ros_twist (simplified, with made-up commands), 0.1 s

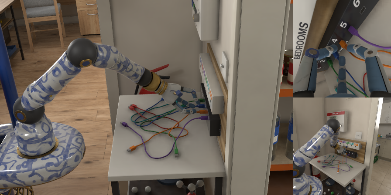R 682 149 970, 81 3 -59, -59 -3 -81, 27, tips 0 -21 147, 19 11 147, -19 11 147. Base. Camera 553 -1216 1763, -4 88 -48, 100 1 -6

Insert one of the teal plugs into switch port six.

twist: {linear: {x: -0.117, y: 0.151, z: 0.085}, angular: {x: -0.01, y: 0.30, z: 0.44}}
gripper: {position: 0.027}
thumb: {thumb_x: 0.000, thumb_y: 0.000, thumb_z: 0.000}
index: {index_x: 0.000, index_y: 0.000, index_z: 0.000}
middle: {middle_x: 0.000, middle_y: 0.000, middle_z: 0.000}
cmd_vel: {linear: {x: 0.000, y: 0.000}, angular: {z: 0.00}}
